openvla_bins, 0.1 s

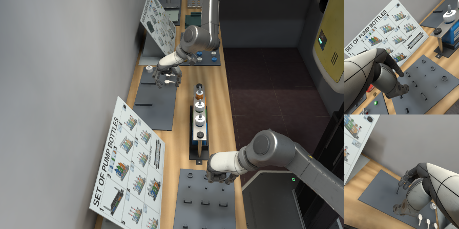R -14 -124 1161, 5 71 70, -99 -5 12, 51, tips 13 17 134, 25 85 136, 7 85 135, -11 43 71. L 148 195 858, 4 71 70, 95 18 -24, 12, tips 15 -31 134, 16 -71 136, 7 -47 80, -11 -44 71. Base. Camera 1760, -4 -71 -70

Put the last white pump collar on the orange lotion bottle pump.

120 121 142 128 127 129 126 128 128 128 128 128 128 128 128 128 128 128 128 128 128 128 128 128 128 28 128 128 128 128 128 128 128 128 128 128 128 128 128 128 128
